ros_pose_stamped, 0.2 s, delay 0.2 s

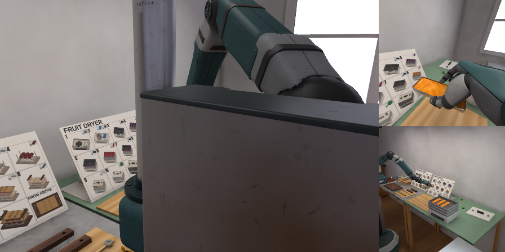R 468 610 238, -7 63 -78, 93 31 17, 26, tips 16 18 124, 16 74 125, 6 45 63. Base. Camera -322 -77 548, 78 58 -26, 60 -80 2
pose: {position: {x: 0.4681, y: 0.6101, z: 0.2376}, orientation: {x: -0.528, y: -0.780, z: -0.256, w: 0.216}}
gripper: {position: 0.0262}
thumb: {thumb_x: 0.0160, thumb_y: 0.0182, thumb_z: 0.1243}
index: {index_x: 0.0156, index_y: 0.0736, index_z: 0.1253}
middle: {middle_x: 0.0064, middle_y: 0.0452, middle_z: 0.0627}
base: {forward: 0.0000, left: 0.0000, turn_left: 0.000}

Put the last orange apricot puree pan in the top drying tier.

pose: {position: {x: 0.4681, y: 0.6100, z: 0.2378}, orientation: {x: -0.529, y: -0.780, z: -0.256, w: 0.216}}
gripper: {position: 0.0107}
thumb: {thumb_x: 0.0178, thumb_y: 0.0360, thumb_z: 0.1205}
index: {index_x: 0.0176, index_y: 0.0558, index_z: 0.1214}
middle: {middle_x: 0.0064, middle_y: 0.0453, middle_z: 0.0627}
base: {forward: 0.0351, left: -0.0001, turn_left: -0.005}
